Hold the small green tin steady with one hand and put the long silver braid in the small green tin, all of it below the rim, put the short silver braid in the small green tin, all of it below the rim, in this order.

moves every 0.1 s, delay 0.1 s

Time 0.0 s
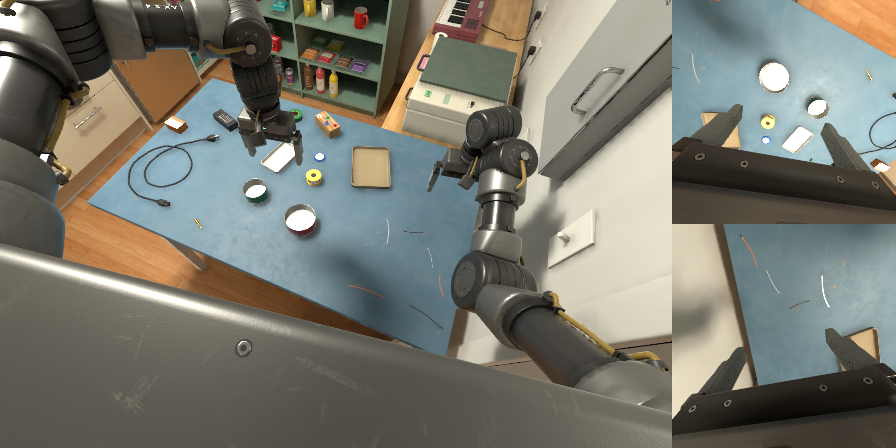C561 R575654358500600500403500524110e565619286 L463637373500600500403500524110e414547345

hold
B500500502
B500500507
B500500515
B500500524
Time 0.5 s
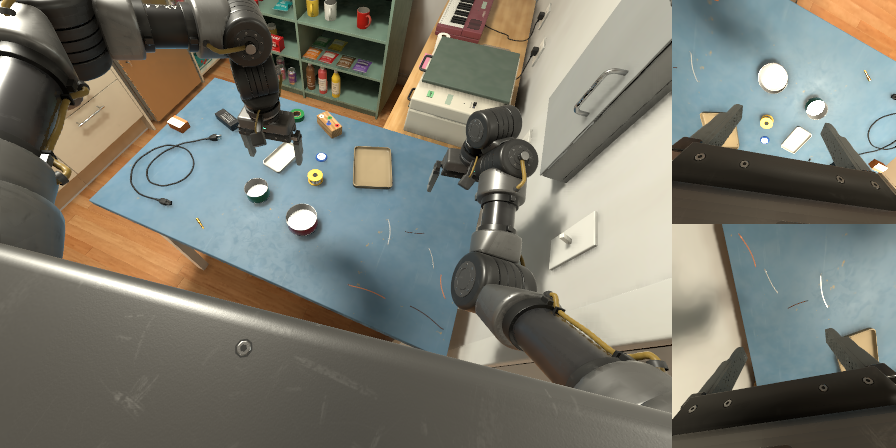C561 R575655358500600500403500524110e565619285 L463637373500600500403500524110e415547345

L498500500 B500500531
R498499500 B500500538
R498499500 B500500544
L499500499 B500500551
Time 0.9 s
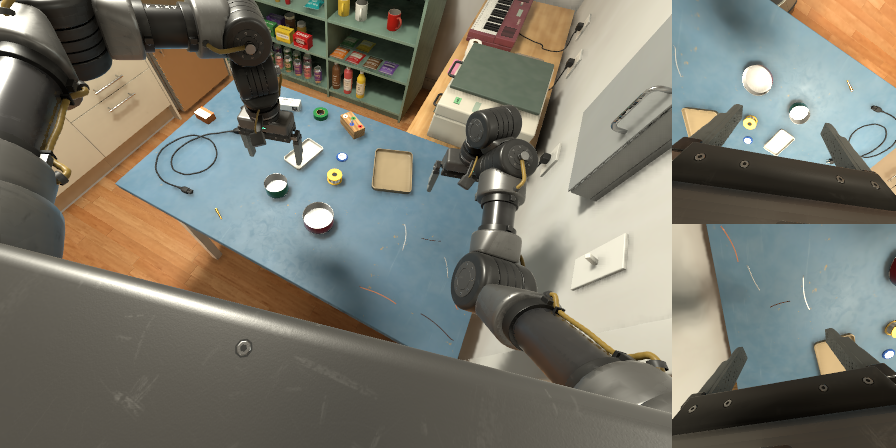C561 R575654358500600500403500524110e565619286 L463637373500600500403500524110e414547345

R499500500 B500500556
B500500563
B500500568
B500500572
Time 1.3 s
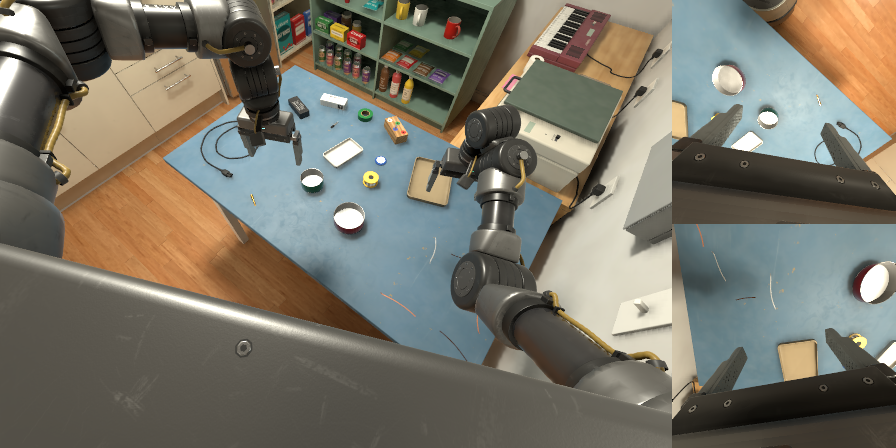C561 R575655358500600500403500524110e564619286 L463637373500600500403500524110e414547345

L499500499 B500500576
L499499499 B500500578
B500500581
B500500582
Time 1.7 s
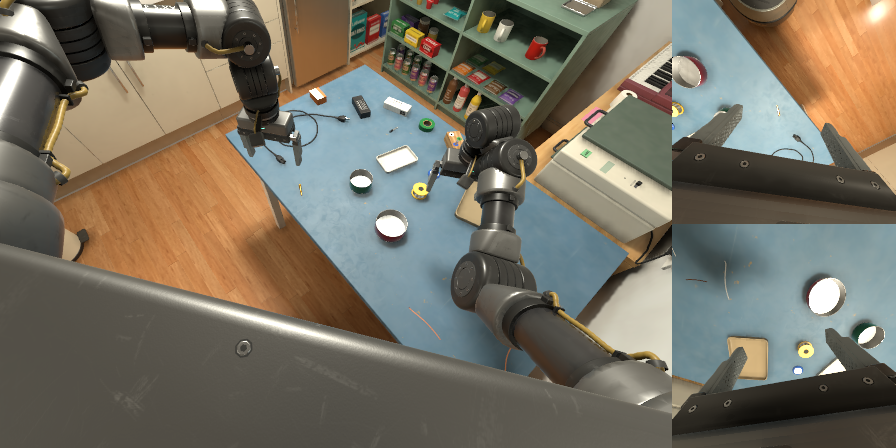C561 R575655358500600500403500524110e565619286 L463637372500600500403500524110e414547344

R500500500 B500500584
B500500585
B500500584
B500500582
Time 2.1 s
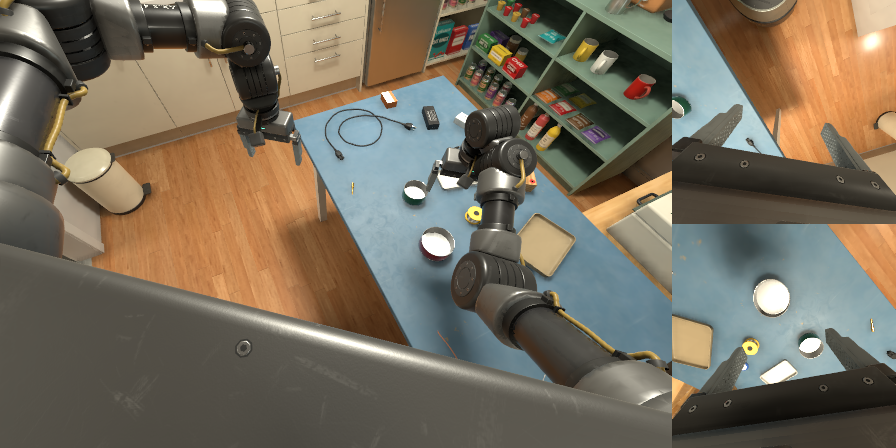C561 R575655358500600500403500524110e567619283 L463637372500600500403500524110e418547347

R500499499 L500500499 B500500581
B500500578
B500500573
B500500571
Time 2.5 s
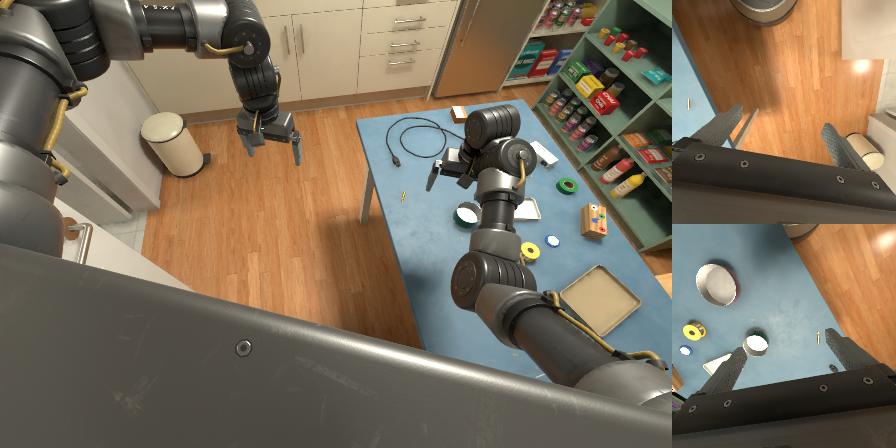C561 R575654358500600500403500524110e567619284 L463637373500600500403500524110e417548347

B500500567
R501500499 L501499500 B500500561
B500500555
B500500550
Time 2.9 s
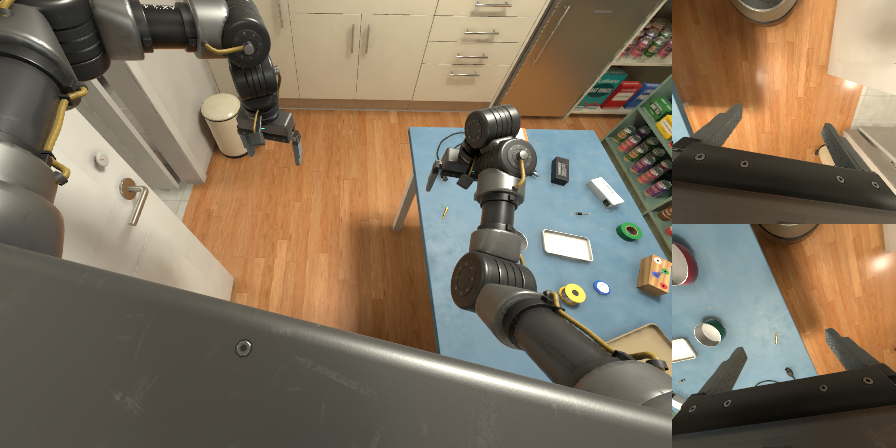C561 R575654358500600500403500524110e565619286 L463637373500600500403500524110e414547345

B500500543
B500500536
R501500499 L502500500 B500500529
B500500522
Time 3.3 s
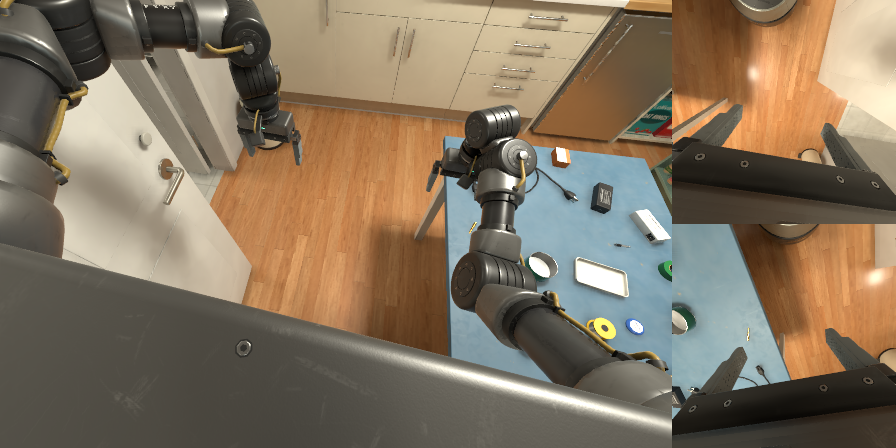C561 R575654358500600500403500524110e565619286 L463637373500600500403500524110e414547345

R502500500 B500500514
R502500500 B500500506
B503500501
R501500499 B510500500
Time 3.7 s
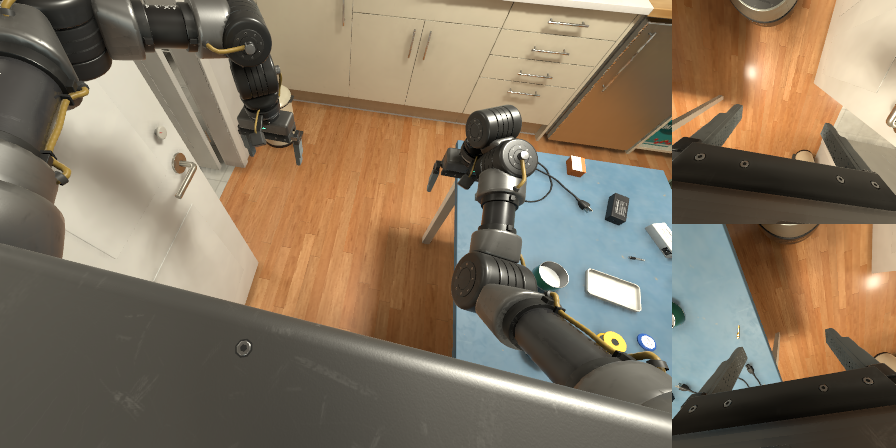C560 R575654358500600500403500524110e565619286 L463637373500600500403500524110e414548345

B519500499
B528500499
L501502504 B535500499
B543500500
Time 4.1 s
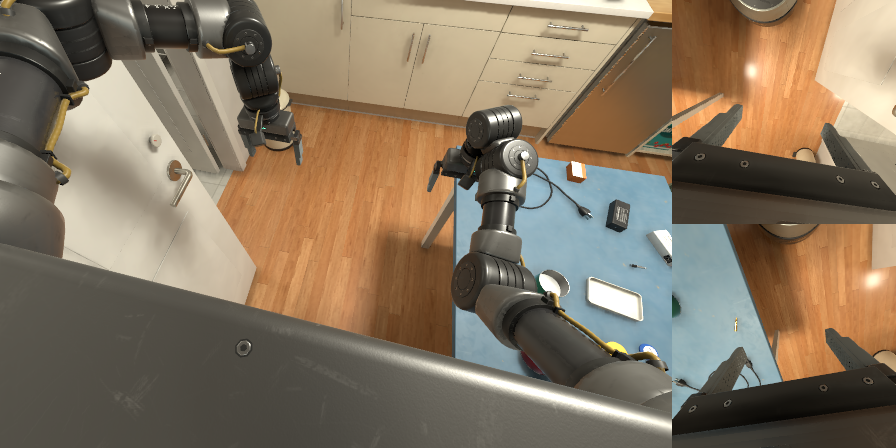C560 R575654358500600500403500524110e565619286 L463637373500600500403500524110e414548345

B549500499
B555500499
L501501501 B558500499
B562500500
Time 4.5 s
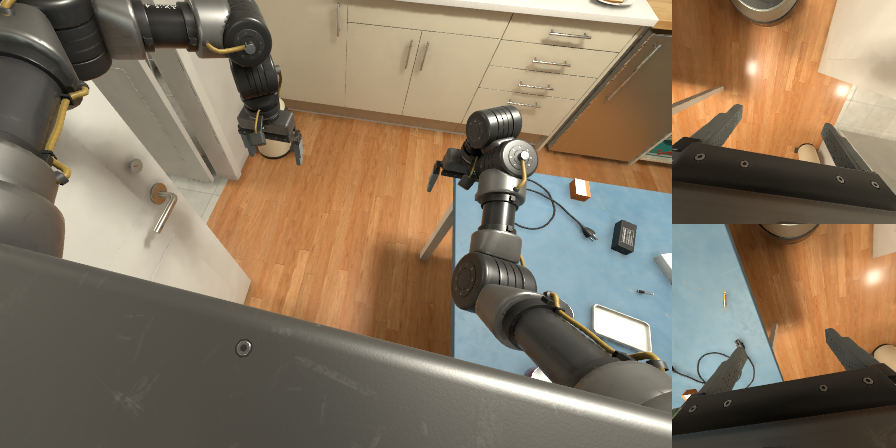C560 R575654358500600500403500524110e565619286 L463637373500600500403500524110e414548345

B565500499
B567500499
B567500499
B564500500
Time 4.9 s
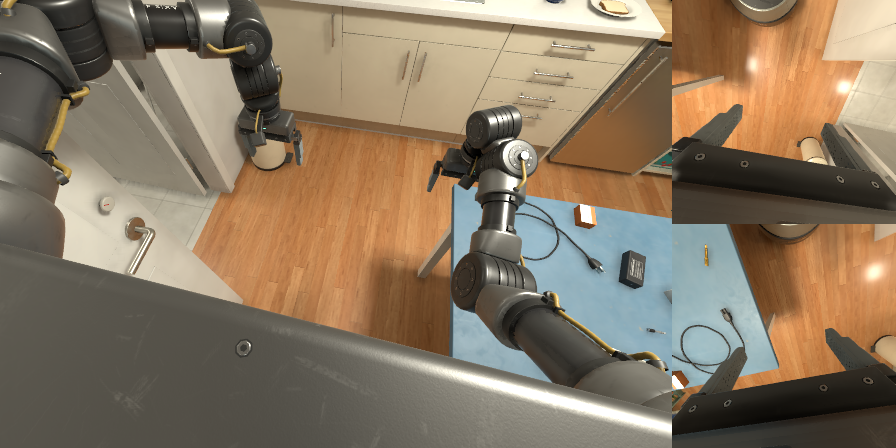C561 R575654358500600500403500524110e564619282 L463637373500600500403500524110e413548341

B563500499
B559500499
B555500500
B549500500
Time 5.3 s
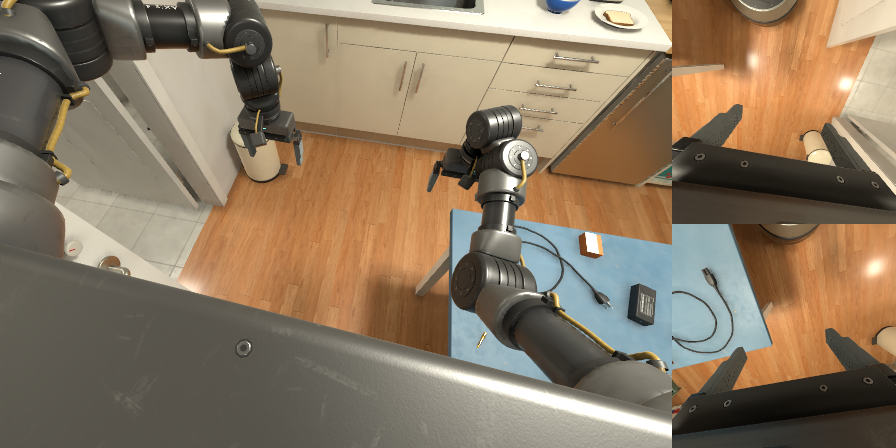C561 R575655358500600500403500524110e565619285 L463637373500600500403500524110e414548344

B543500499
B537500499
B528500500
B520500500
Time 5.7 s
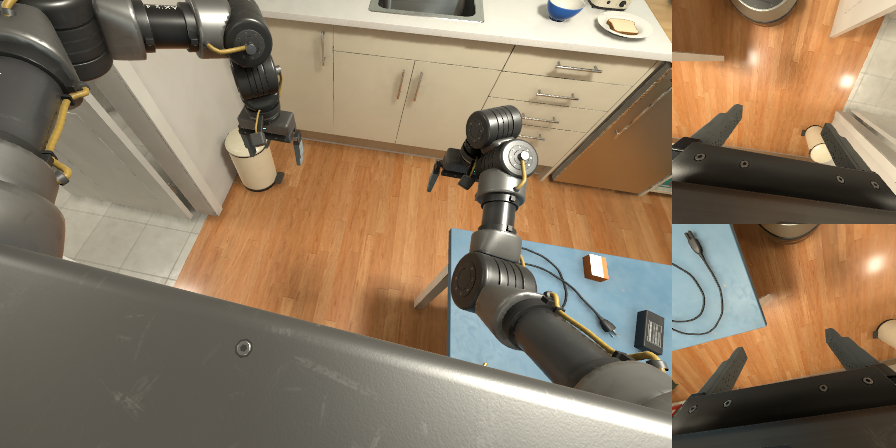C561 R575655358500600500403500524110e564619283 L463638372500600500403500524110e414547342

B511500500
B504500499
B500500494
B499500485
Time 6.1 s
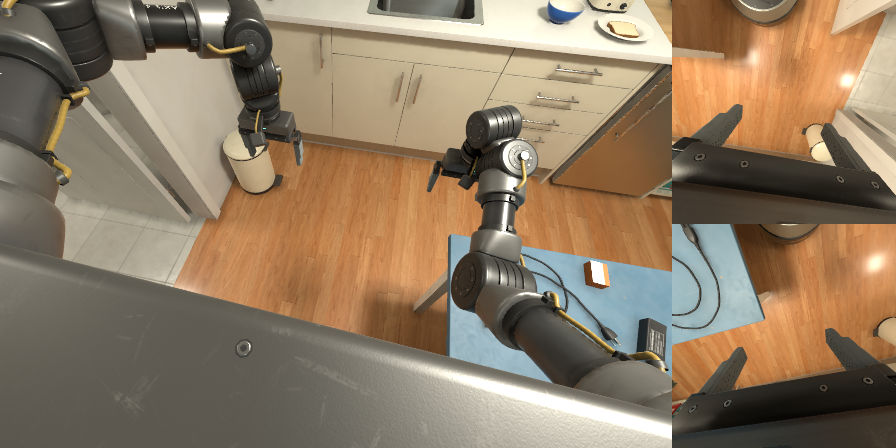C561 R575655358500600500403500524110e565619285 L463637373500600500403500524110e414548344

B499500475
B500500466
R503501500 L503500501 B500500458
B500500451
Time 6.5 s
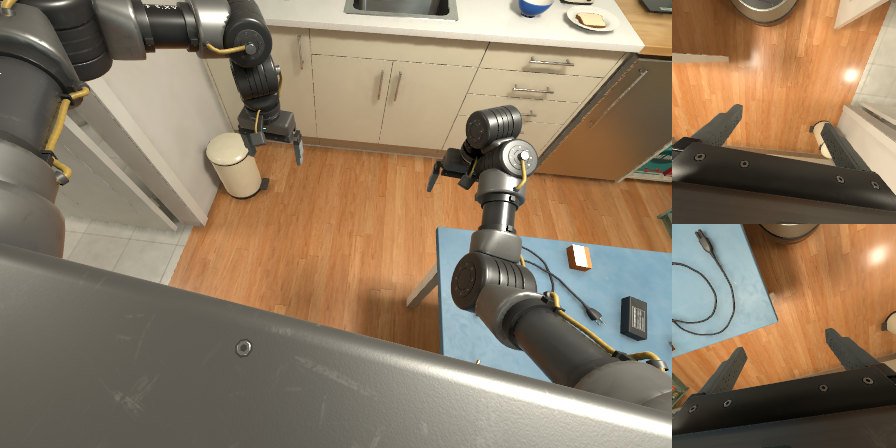C561 R575654358500600500403500524110e564619287 L464637373500600500403500524110e412548343

B500500444
L501499499 B500500437
R501500499 B500500432
B500500428
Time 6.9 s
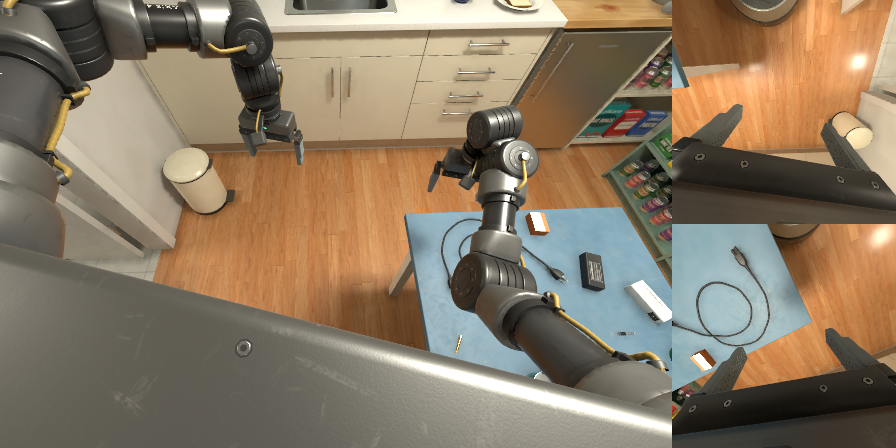C560 R576654358500600500403500524110e565619286 L464637373500600500403500524110e415548345

B500500423
B500500421
B500500420
B500500419
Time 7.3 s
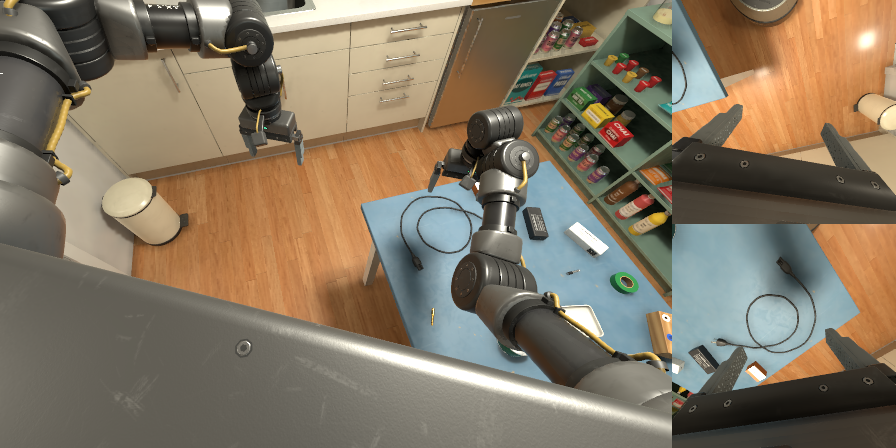C561 R576655358500600500403500524110e565619285 L464637373500600500403500524110e415548345

R500499499 B500500418
B500500419
B500500422
B500500426
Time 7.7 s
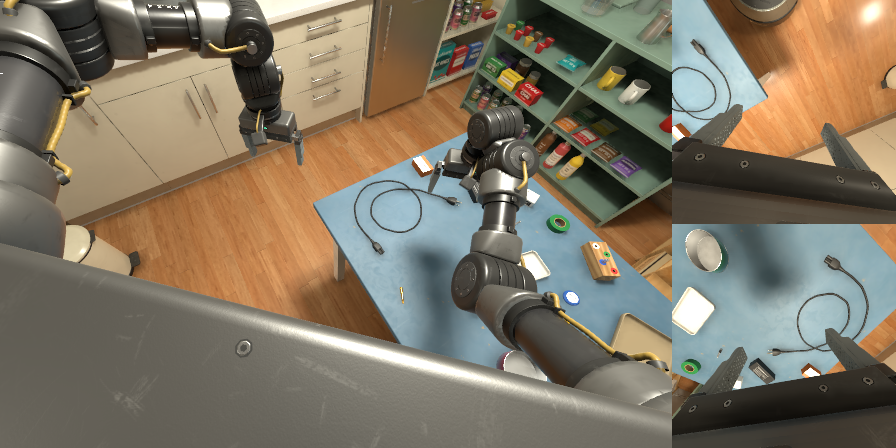C561 R576654358500600500403500524110e565619285 L464637373500600500403500524110e415548345

B500500430
B500500434
B500500440
R499500500 B500500447
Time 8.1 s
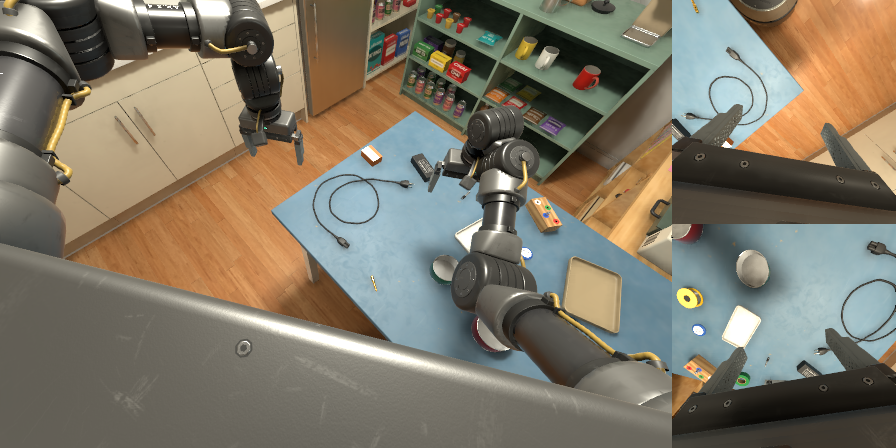C561 R576654358500600500403500524110e563619287 L464637373500600500403500524110e412548343

B500500456
B500500463
L498500499 B500500471
R498499500 B500500480
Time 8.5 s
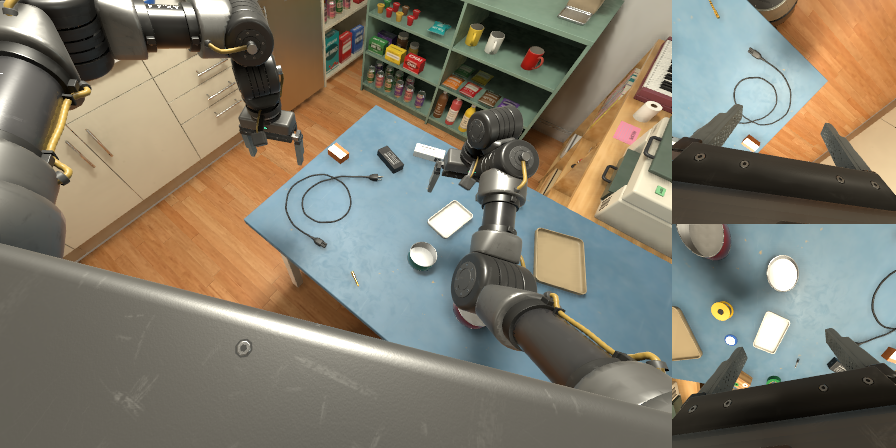C561 R576655358500600500403500524110e565619285 L464637373500600500403500524110e414548345

B500500489
R498499501 L498500500
hold
hold
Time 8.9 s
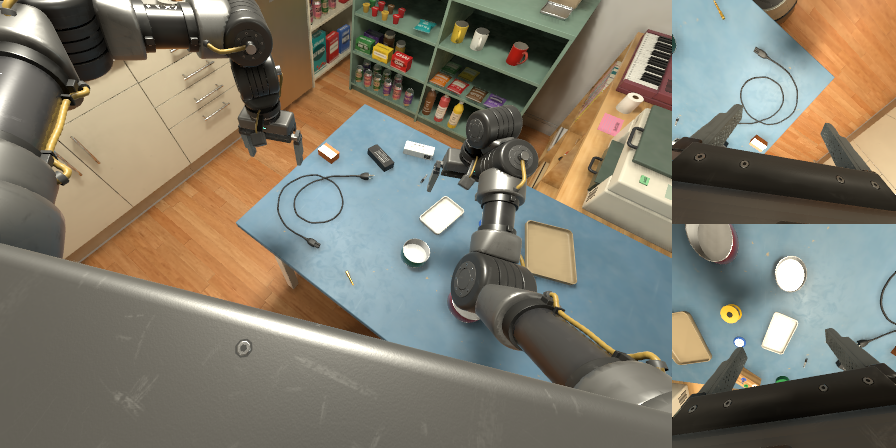C561 R575654358500600500403500524110e565619286 L463637373500600500403500524110e414548345

hold
hold
R506507494500501500496 L509505497502503498500e501499500
R512516488500503500486 L518511493504506496500e505499501
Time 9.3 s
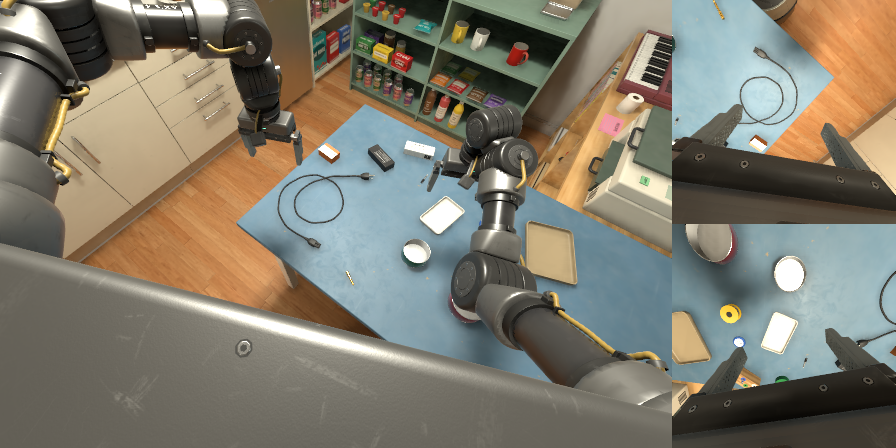C561 R576655357500600500403500524110e565620285 L465638372501600501403501525110e414547345

R520526480500504500500 L530518488506509495500e508508502
R526533475500505500488 L540523485508512493500e509516501
R531539470500506500500 L544528483508514491500e508525501
R531536471501507500492 L544526485509514490500e509524500
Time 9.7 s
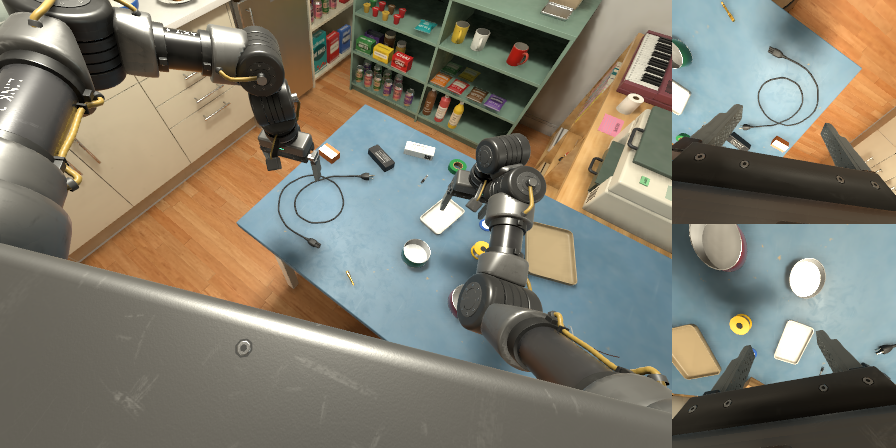C560 R586669348500600500405500531087e569627275 L479648367511599510409506541110e418554346

R531536468500506500500 L543527484509514490500e511526500
R532531468500504500493 L542525484509514491500
R534529465500503500500 L542525483509514491500
R536524465500503500492 L542524485510514490500
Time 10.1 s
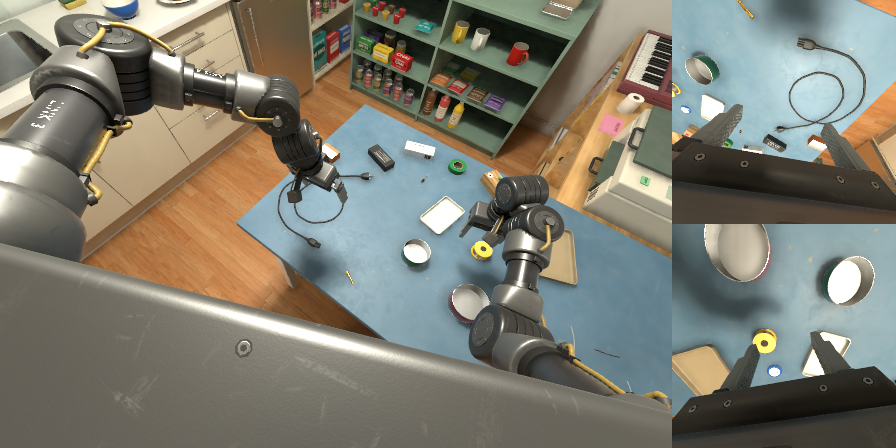C561 R598681336500600500407500537072e574632266 L495657361525595517419511558110e423562346

R537521463 L543524484510514490500e512530495
R539518462500501500493 L542525484509514490500e515530494
R539515462 L542524484509514491500e515530493
R539512462500500499494 L541524484509514491500e516532491
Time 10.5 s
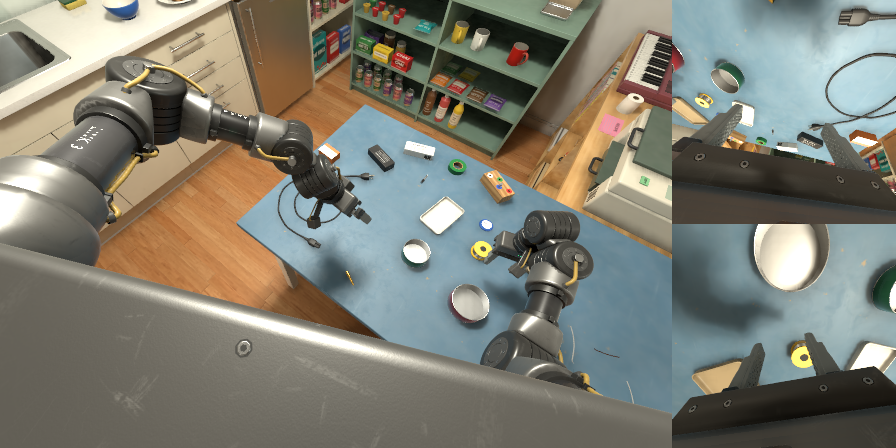C560 R616690318499600500408499539057e579637253 L515669353543587523436512576110e430577343

R539510461500499499500 L542525483510515490500e519531490
R540509461500499500494 L542525483510515490500
R540509460500499500500 L543525482510514490500
R539508461500499500494 L543524483509514490500
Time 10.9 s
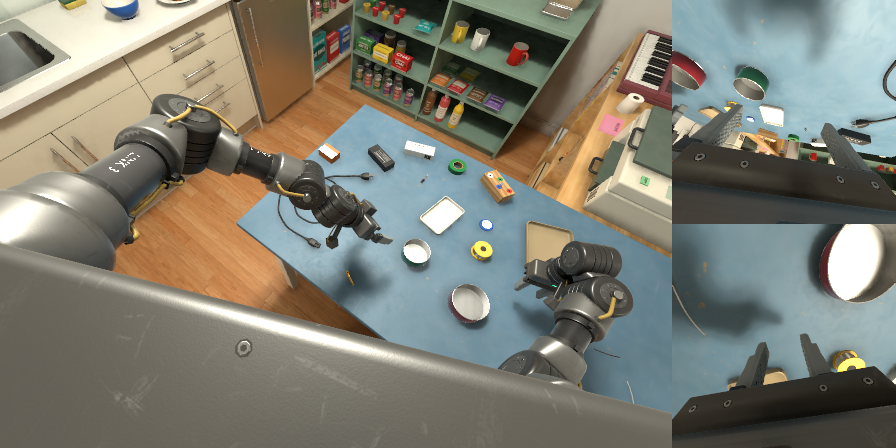C561 R631694303499600501408499538045e582638247 L531678347558578523453509588110e437587340

R540508461499499499500 L544525482509514491500e531530482
R539509461499498499494 L542524482509514491500e534527480
R540509460 L534520485508511492500
R538508463500499500497 L524513490506507495500
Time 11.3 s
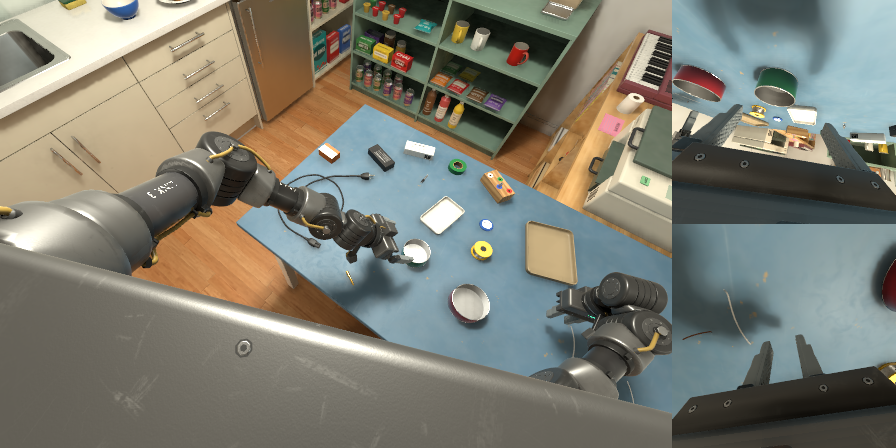C561 R649699285500600500407500536033e591638239 L550690338572567519473502596110e452602330

R530506470500499500500 L512507495503504497500
R520503479 L503502499
R510501489
hold
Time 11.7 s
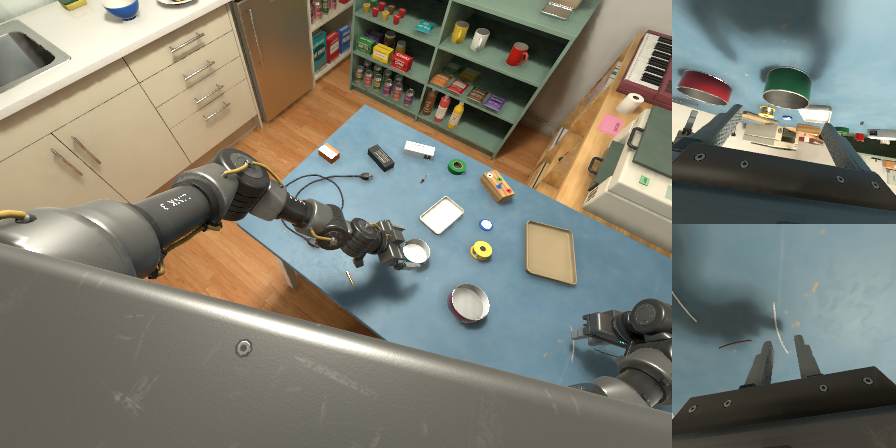C560 R659700276500600500406500535030e597637236 L553691337575564518477500597110e454605328

R500500500
hold
R500501500500500500495 L501502500
R501508499 L505509501
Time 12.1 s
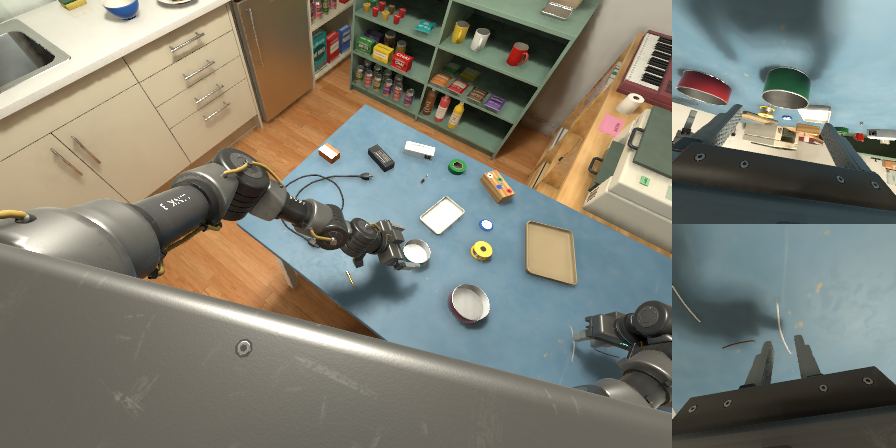C561 R659701275500600500406500535030e598636235 L554692337575564518477500597110e454605328

R501515498500500500490 L509516501
R502518497 L512521501
R502516498 L514522501500500500493
R501513499 L513519502
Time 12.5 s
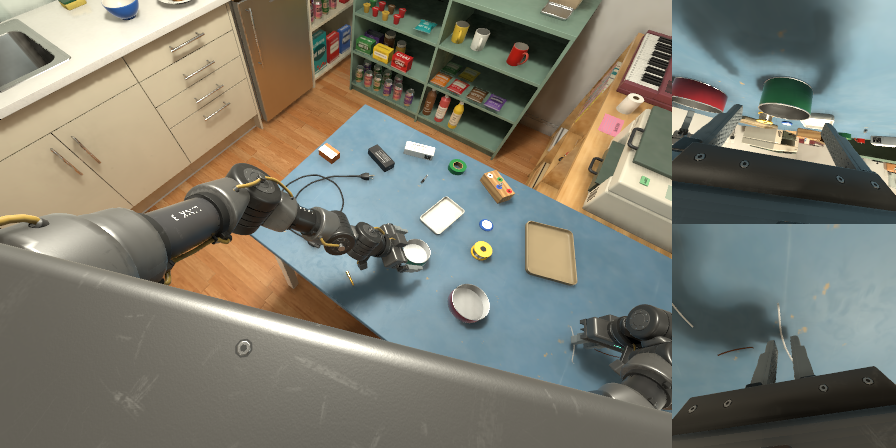C561 R660707274500600500406500535020e600636233 L558699338575564518477500597110e459609323

R500509499500501500496 L511515502500500500488
R499507500 L509513503
R500507500 L509511503
L505507501
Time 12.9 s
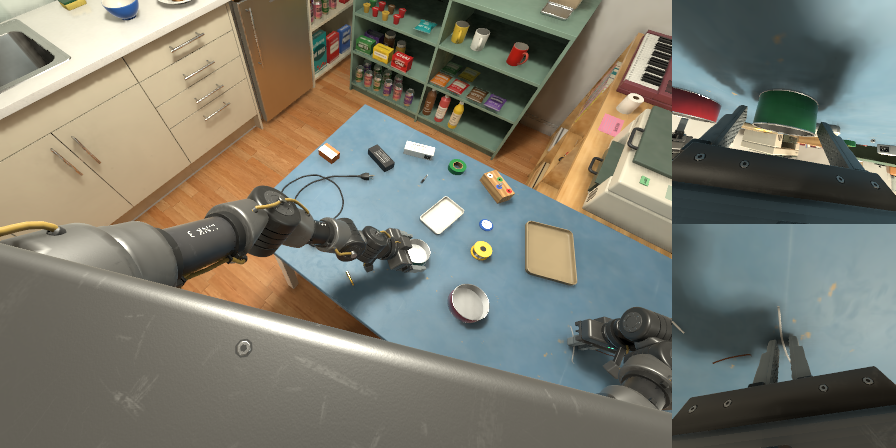C561 R660711274500600500407500536016e602635232 L562705339575564517477500597098e468614314

hold
L500500500
L500499501500499500475
hold
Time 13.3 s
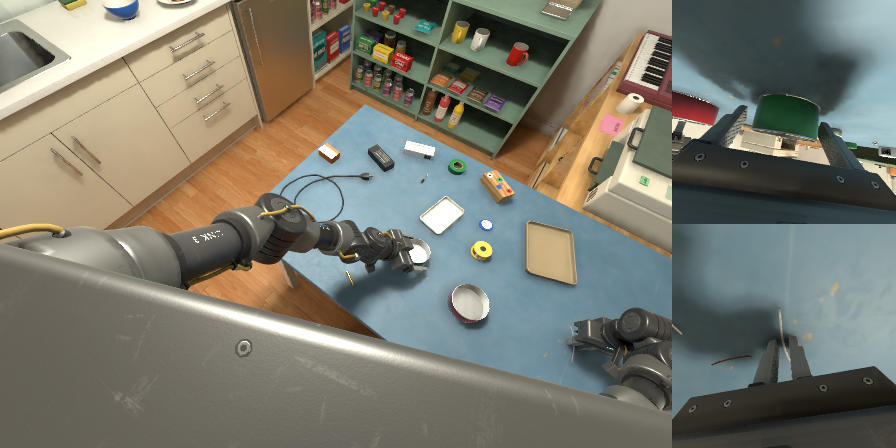C561 R660711274500600500407500536016e603635231 L563706339575564518477500597098e471616312

L500500500
hold
hold
hold
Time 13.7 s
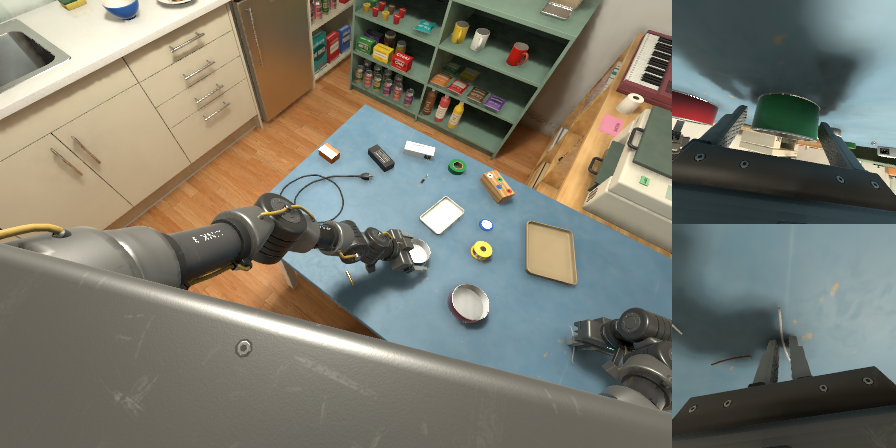C560 R660711274500600500407500536016e603635232 L563707339575564518476500597084e471616312

hold
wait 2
L500501500500501500494
hold
hold
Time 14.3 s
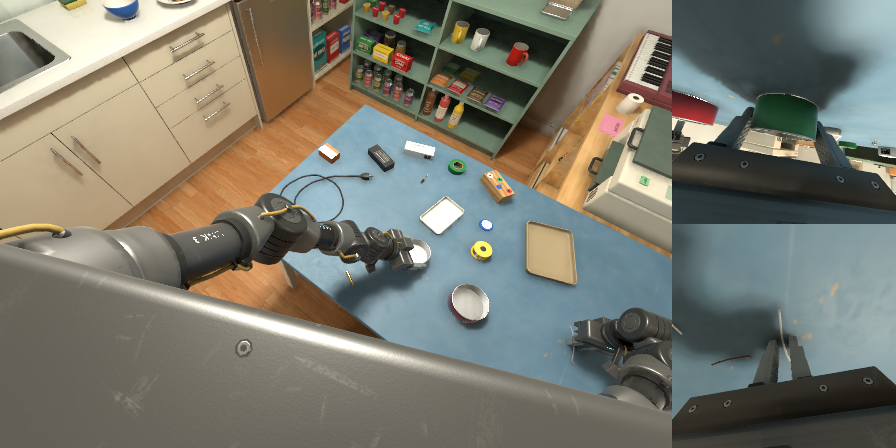C560 R660711274500600500407500536016e603635232 L563707339575564518477500597078e471616311

R500501500
R499502500
hold
hold
R500502500500500500497
R500501500500500500484
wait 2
R500501500
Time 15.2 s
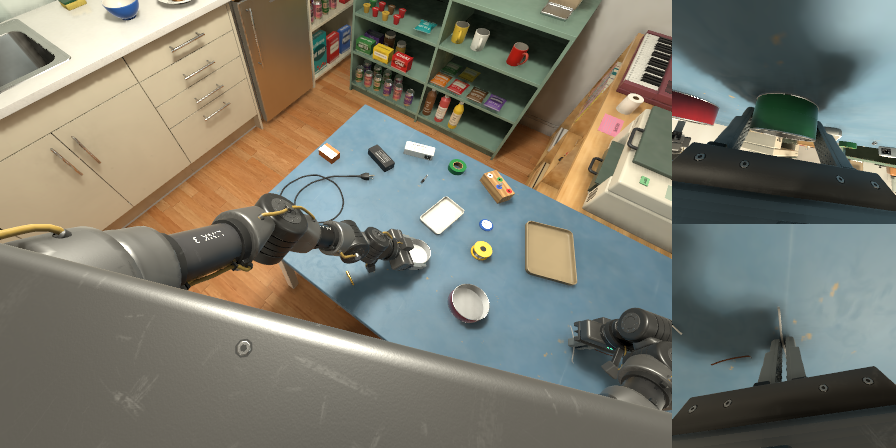C560 R660711274500600500407500536000e603635232 L564707339575564517477500597078e472616311

hold
Re507498497
Re513495494
Re515493494
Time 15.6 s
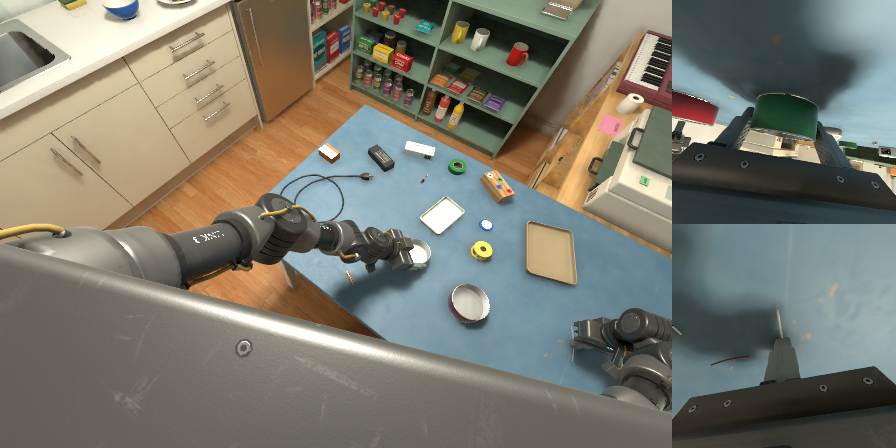C560 R660711274500600500407500536000e604635231 L564706339575564518477500597078e471616312

R500499500e513494495
R498490502500502500500e503499499
R496478504500504500500
R490464508500508501500
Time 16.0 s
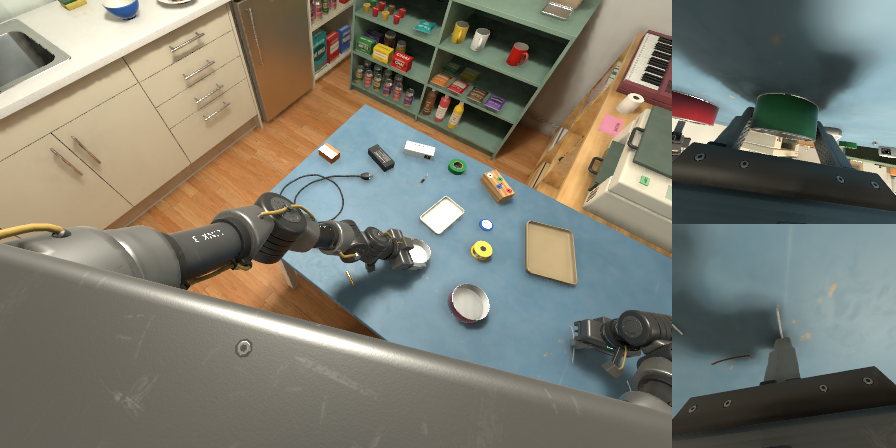C560 R659708275500600500407500538000e606633230 L563706339575564517477500597078e471615312

R482458512499510501500
R470467519498511502500
R459481525497510504500
R454492529497509505500
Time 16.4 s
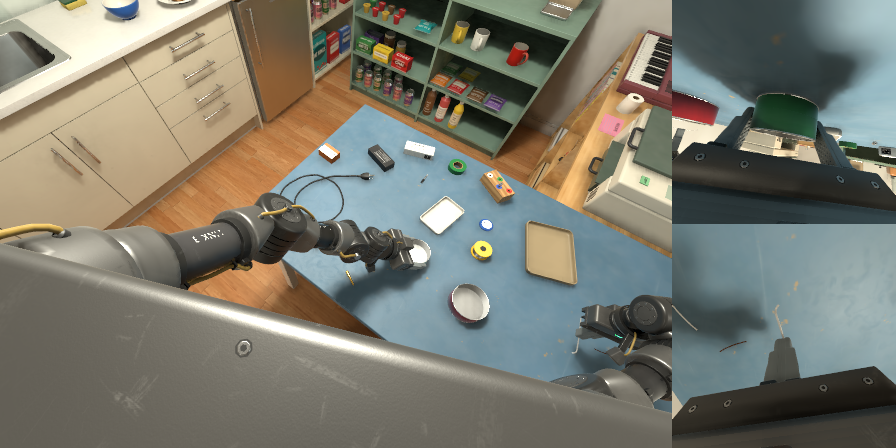C560 R650694281498600499414499550000e591637245 L564706339575564517477500597078e471616312

R452497531497509506500
R452500531497508506500
R452500531497508505500
R452500531497508505500
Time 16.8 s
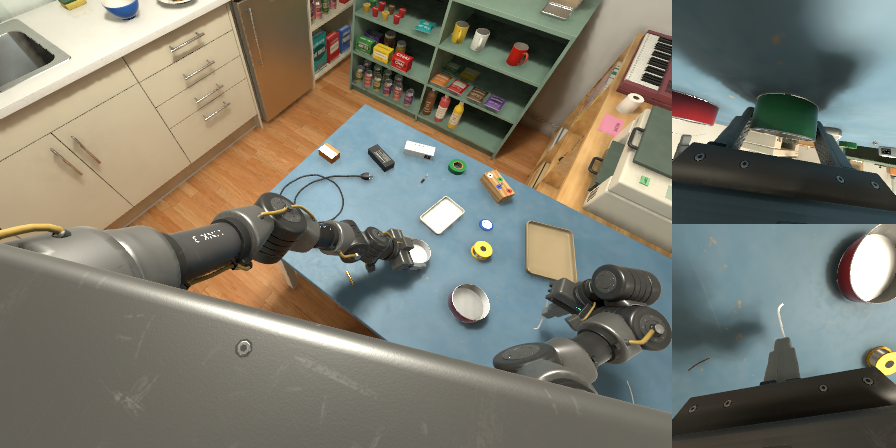C560 R630693294490599496421494561000e578637254 L563706339575564517477500597078e471615312

R452500531497508505500
R452500531497508505500
R452500531497508505500
R453500531498508505500e483495515
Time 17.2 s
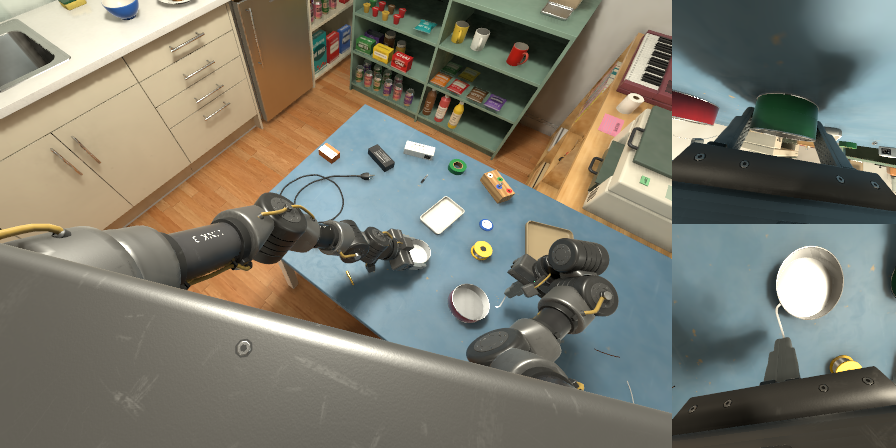C560 R610693307483598493429492570000e569636258 L563706339575564517477500597078e471615312

R452500531498508505500
R453500531498508505500
R452500531498508506500
R453500531498508506500
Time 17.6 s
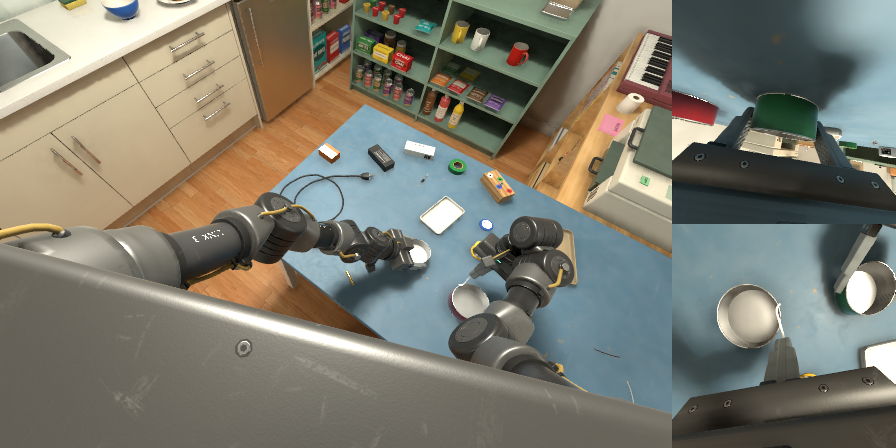C561 R592693318476597492437491577000e564635263 L563706339575564517477500597078e471615312

R453500531498507505500
R453501530498507504500
R455502529498506504500
R466504522e500492513
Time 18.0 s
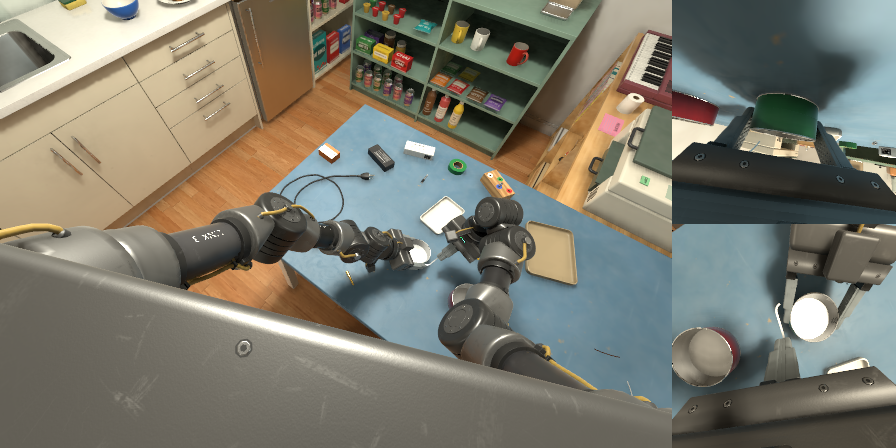C560 R569693333467594492448490585000e559631270 L563706339575564517477500597078e471615312

R477504516e503494510
R490503508
hold
hold
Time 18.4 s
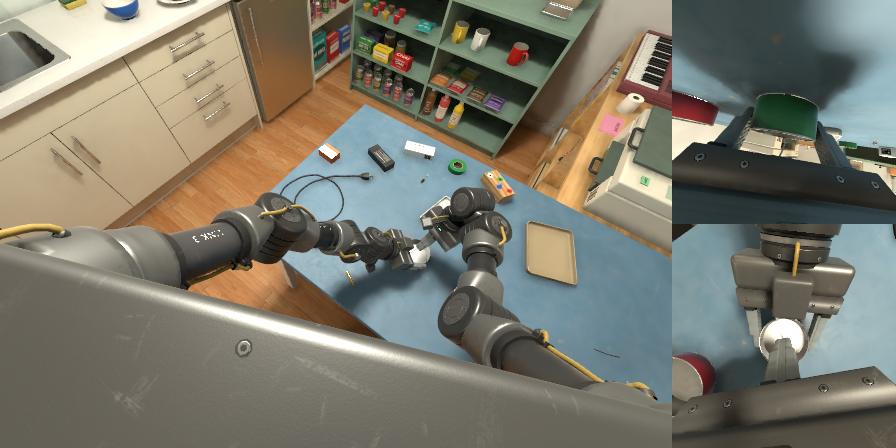C561 R561694338466594491449490586000e560629273 L563706339575564517477500597078e471615312

R500500500
hold
hold
R498507501501501502500
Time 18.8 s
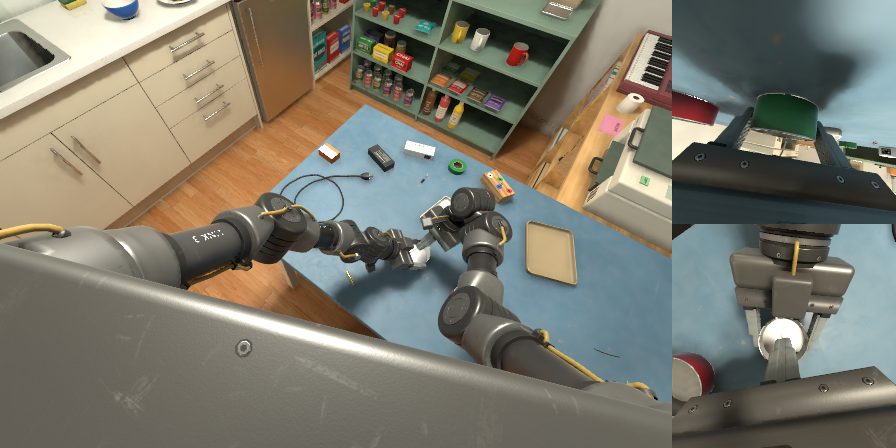C560 R561694338466594492450489586000e560629273 L563706339575564517477500597078e471616312

R496514501502501503500
R495518502502500504500
R494519502502500505500
R495519502502501505500
